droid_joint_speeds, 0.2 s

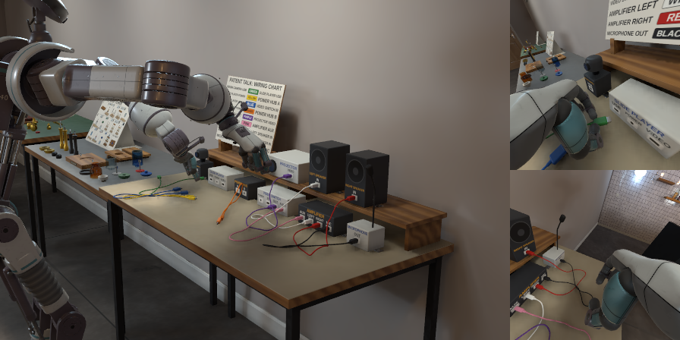R joints 128 77 -126 122 -129 94 -36, 579 -513 1038, 25 0 -97, -1 -100 0, 20, tips 24 30 133, 25 86 135, 9 54 93. L joints 101 29 -121 98 -139 82 -16, 743 150 834, 35 -12 -93, -35 -94 -1, 4, tips 25 -39 133, 29 -70 136, 9 -56 78. Torso joints 524. Base. Camera -582 -2102 1571, 57 78 -26, 81 -59 0

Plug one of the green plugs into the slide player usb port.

[0.00, 0.00, 0.00, 0.00, 0.00, 0.00, 0.00, 0.83, 0.000, 0.000, 0.000, 0.000, 0.000, 0.000, 0.000, 0.000, 0.000, -0.13, -0.19, 0.24, -0.08, 0.47, 0.77, 0.66, 1.00, 0.005, -0.027, -0.016, 0.005, 0.020, -0.014, 0.000, 0.000, 0.000, 0.000, 0.000, 0.000, 0.00]
